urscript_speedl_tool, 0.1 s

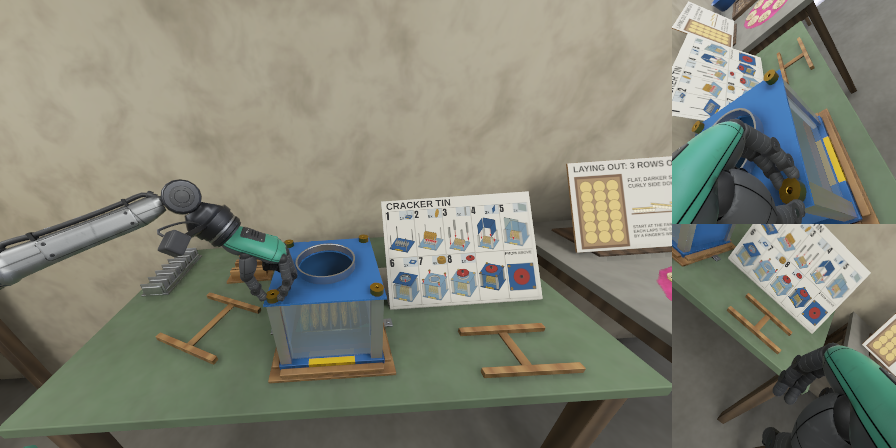R 455 272 35, -1 100 1, -13 -1 99, 31, tips 15 24 124, 23 70 125, 7 70 125, -10 40 66, -22 39 59. L -137 302 350, 0 100 0, -98 0 -19, 17, tips 16 -27 124, 24 -59 125, 6 -58 125, -10 -42 57, -21 -41 52. Base. Head 23 17. Camera 513, -3 43 90, 100 6 0

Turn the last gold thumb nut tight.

speedl(in_tool([0.000, 0.000, 0.000, 0.00, 0.00, 0.00]), a=5) # right
rq_move(174) # right
set_thumb([0.000, 0.000, 0.000]) # right
set_index([0.000, 0.000, 0.000]) # right
set_middle([0.000, 0.000, 0.000]) # right
set_ring([0.000, 0.000, 0.000]) # right
set_little([0.000, 0.000, 0.000]) # right
speedl(in_tool([0.005, 0.007, 0.000, 0.02, 0.01, 2.10]), a=5) # left
rq_move(251) # left
set_thumb([0.000, 0.000, 0.000]) # left
set_index([0.000, 0.000, 0.000]) # left
set_middle([0.000, 0.000, 0.000]) # left
set_ring([0.000, 0.000, 0.000]) # left
set_little([0.000, 0.000, 0.000]) # left
set_base([0.000, 0.000, 0.00])
set_head([0.00, 0.00])
